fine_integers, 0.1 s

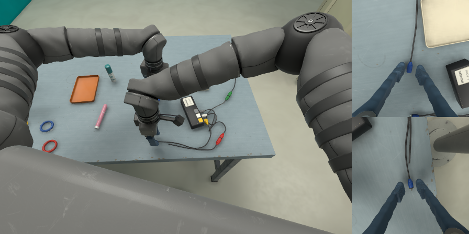R 316 161 47, 0 0 -100, -97 -23 0, 28. L 527 215 47, 0 0 -100, -3 -100 0, 27. Camera 86 18 612, 51 13 -85, 25 -97 0
31619,16076,4692,24638,-19460,6,2801,52695,21500,4707,31402,-435,-78,2661

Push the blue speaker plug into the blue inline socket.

31657,16073,1968,24741,-19399,36,2101,52831,21621,1946,31400,-360,-42,2301
